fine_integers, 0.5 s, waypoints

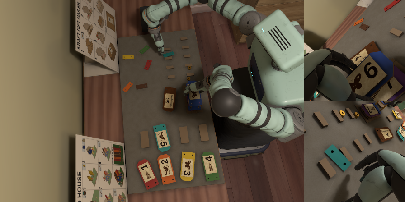R 497 -328 51, 3 -16 -99, -18 97 -17, 49, tips 13 -2 104, 12 81 104, 5 37 62. L 364 -30 95, 2 0 -100, -100 0 -2, 56, tips 13 -6 104, 18 -74 105, 3 -74 105. Base. Camera 561 431 1248, 1 -36 -93, -99 11 -5
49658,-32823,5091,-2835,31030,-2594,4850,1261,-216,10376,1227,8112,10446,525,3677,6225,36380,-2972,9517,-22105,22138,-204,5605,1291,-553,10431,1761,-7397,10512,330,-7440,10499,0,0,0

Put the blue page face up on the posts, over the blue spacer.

49631,-32948,3565,-2835,31030,-2596,4816,1266,-226,10374,1232,8108,10450,527,3697,6201,36375,-3012,8499,-22104,22137,-200,4149,1311,-1399,10420,1750,-6843,10518,332,-7095,10483,7,12,3
